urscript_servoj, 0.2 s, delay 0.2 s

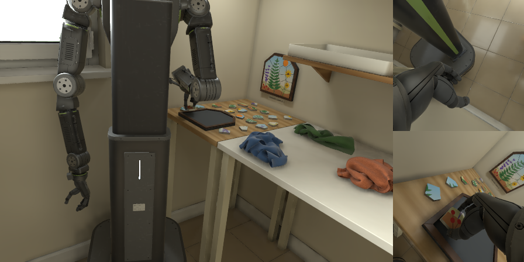R joints -32 8 -9 127 -31 -77 66, 291 -257 853, 0 0 -100, 63 -78 0, 30, tips 13 11 104, 13 69 105, 5 38 53, -9 35 47, -18 35 43. L joints -6 15 -105 27 -21 -13 35, -64 266 530, -8 60 -80, 6 80 60, 40, tips 13 -13 104, 18 -66 105, 3 -66 106, -10 -66 102, -23 -68 92. Torso joints 853. Base. Camera -1234 24 1335, 91 -19 -37, -18 -98 8
servoj([-0.5578, 0.1456, -0.1544, 2.2084, -0.5431, -1.3456, 1.1473]) # right
rq_move(160) # right
set_thumb([0.013, 0.011, 0.104]) # right
set_index([0.013, 0.069, 0.105]) # right
set_middle([0.005, 0.038, 0.053]) # right
set_ring([-0.009, 0.035, 0.047]) # right
set_little([-0.018, 0.035, 0.043]) # right
servoj([-0.1130, 0.2663, -1.8307, 0.4650, -0.3644, -0.2210, 0.6082]) # left
rq_move(128) # left
set_thumb([0.013, -0.013, 0.104]) # left
set_index([0.018, -0.066, 0.105]) # left
set_middle([0.003, -0.066, 0.106]) # left
set_ring([-0.010, -0.066, 0.102]) # left
set_little([-0.023, -0.068, 0.092]) # left
set_torso([0.853])
set_base([0.000, 0.000, 0.0000])

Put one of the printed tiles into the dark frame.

servoj([-0.5650, 0.1099, -0.1701, 2.1850, -0.5957, -1.3437, 1.1876]) # right
rq_move(209) # right
set_thumb([0.013, 0.021, 0.103]) # right
set_index([0.013, 0.060, 0.104]) # right
set_little([-0.018, 0.034, 0.043]) # right
servoj([-0.1130, 0.2660, -1.8312, 0.4647, -0.3636, -0.2212, 0.6079]) # left
set_little([-0.023, -0.067, 0.092]) # left
set_base([0.000, 0.000, 0.0001])
